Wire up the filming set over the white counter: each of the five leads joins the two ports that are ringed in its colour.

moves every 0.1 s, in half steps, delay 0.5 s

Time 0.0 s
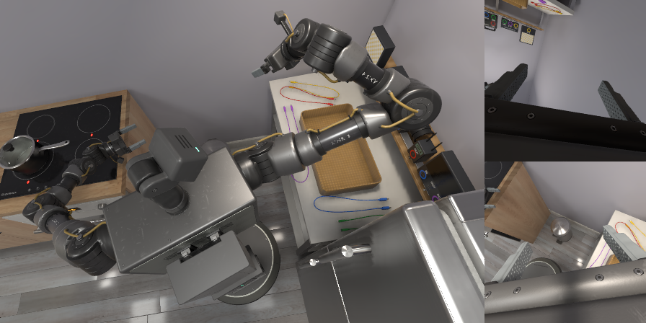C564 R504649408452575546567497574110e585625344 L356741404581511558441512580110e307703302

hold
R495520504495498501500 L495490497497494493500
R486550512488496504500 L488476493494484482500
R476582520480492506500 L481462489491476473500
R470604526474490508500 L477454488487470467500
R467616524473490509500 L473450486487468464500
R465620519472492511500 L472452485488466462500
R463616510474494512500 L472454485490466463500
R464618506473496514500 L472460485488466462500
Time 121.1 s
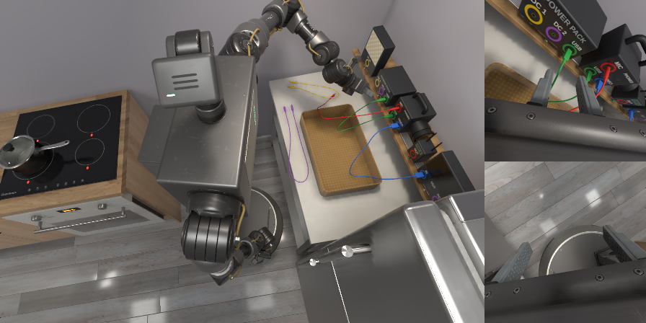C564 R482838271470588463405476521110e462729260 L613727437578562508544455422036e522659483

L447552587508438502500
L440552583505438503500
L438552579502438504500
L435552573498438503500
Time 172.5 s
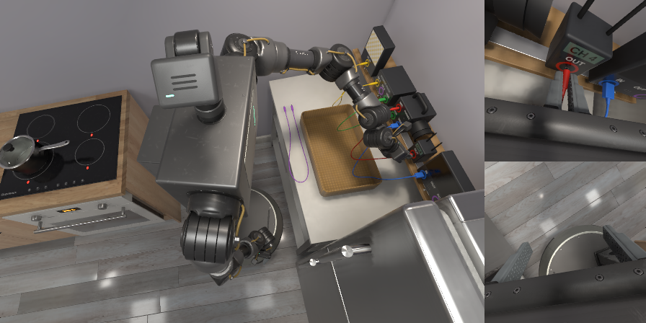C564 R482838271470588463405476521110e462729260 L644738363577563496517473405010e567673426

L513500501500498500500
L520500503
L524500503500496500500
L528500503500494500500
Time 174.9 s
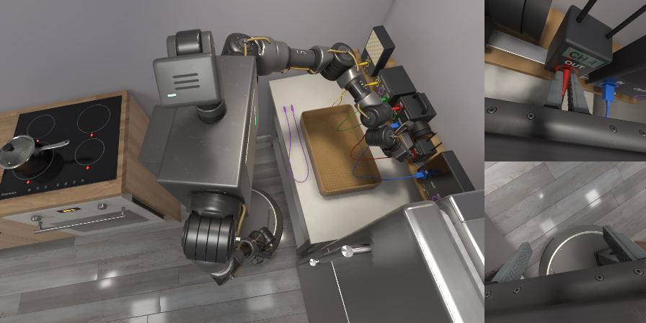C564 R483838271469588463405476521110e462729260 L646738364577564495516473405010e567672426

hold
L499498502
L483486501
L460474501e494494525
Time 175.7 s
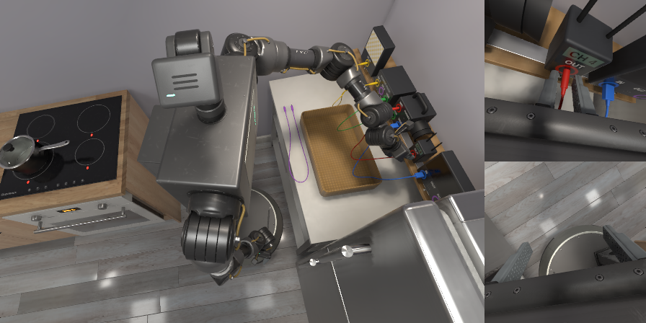C564 R482838271469588463405476521110e462729260 L645737364576565495516473405023e567672426

L457486497501500498500
hold
hold
hold
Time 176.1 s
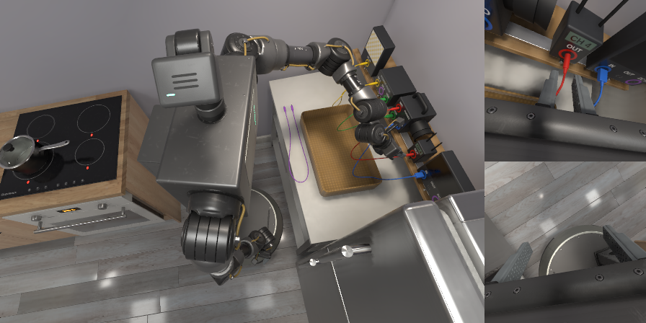C564 R482838271470588463405476521110e462729260 L631730363576564494516473405023e564672433

L483512525502490501507
L463522550503482502500e466550517
L443534575503474502500e435586531
L436538590504468500500e416598533
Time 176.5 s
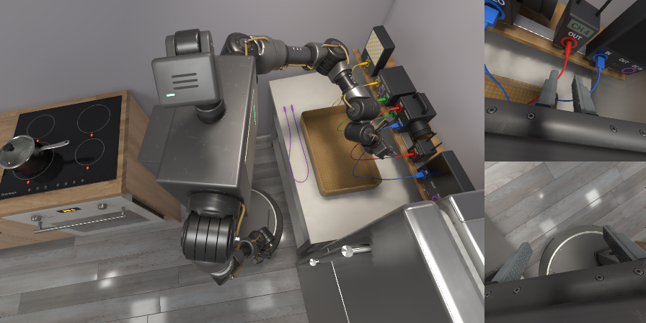C564 R482838271469588463405476521110e462729260 L625729363577564495516473405023e563674434

L430542600506464501500e408594533
L430540600506464501500e410576532
L429540597505466503500
L428542595505466503500
L427542594502466504500
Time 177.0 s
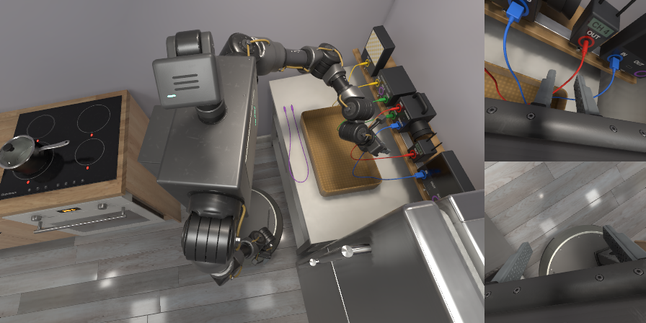C564 R483838271469588463405476521110e462729260 L618733373576565505528475407030e552688439

L427542594501466505500
L427542594499466506500
L425542593498466508500
L423542592498466508500
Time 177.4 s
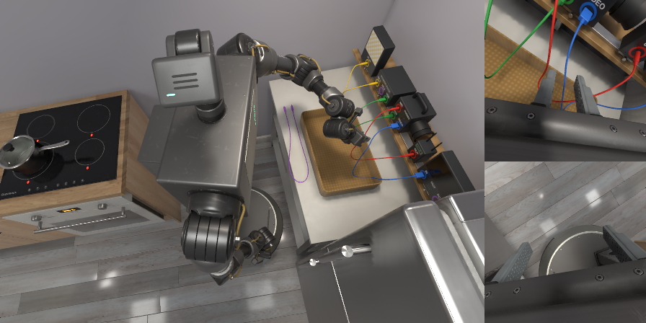C564 R483838271470588463405476521110e462729260 L604741392571566525549479416030e535700446

L423542589497466510500
L421544588494466510500
L422544586493466512500e407510526
L422544586492468514500e401512517
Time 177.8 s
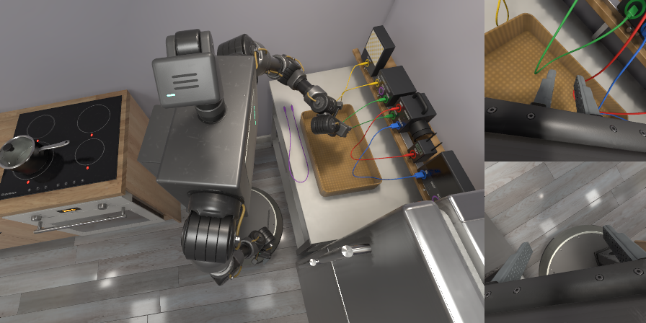C564 R482838271469588463405476521110e462729260 L592749408563568538566481427030e524703452

L420544585492468514500e397514508
L420542585491468515500e393514496
L420544582489468514500e390520480
L420542582488468516500e394526463
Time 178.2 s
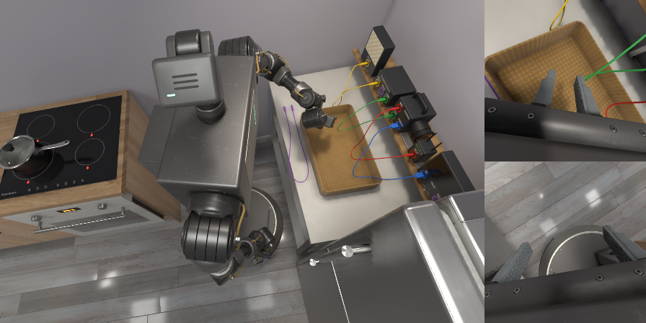C564 R482838271469588463405476521110e462729260 L576757426548573549582484445030e508705460

L421542581488468516500e403530448
L430536570491472515500e426528445
L443528555494478510500e451522454
L470516531497488505500e476514474
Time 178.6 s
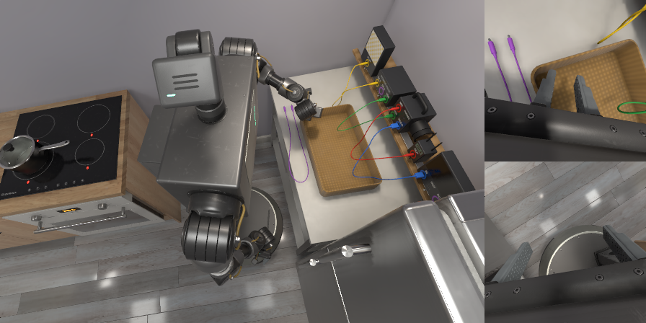C564 R482838271469588463405476521110e462729260 L559767445527581553594490468030e482709460

L490506513499494502500e493506489
Le501500498
hold
L501500498
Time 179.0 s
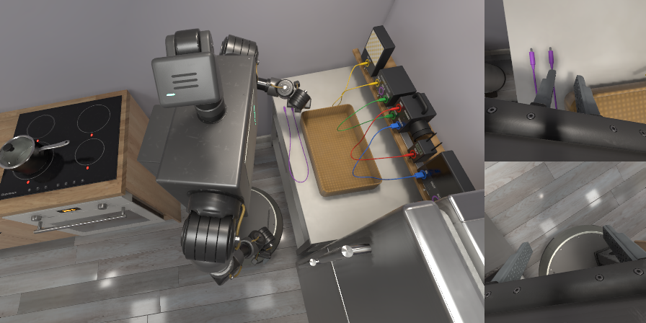C564 R482838271470588463405476521110e462729260 L544775460507587550599498488030e466714450

hold
hold
L502526513
L502550527500502500500
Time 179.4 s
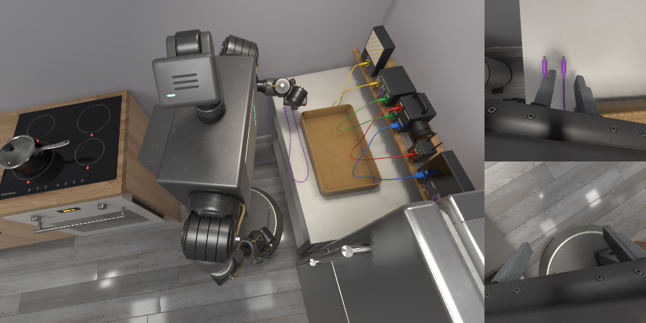C564 R482838271469588463405476521110e462729260 L541776462504587549600500492030e465715448

L502564536
L504560533499504502500
L502550520
L501538510
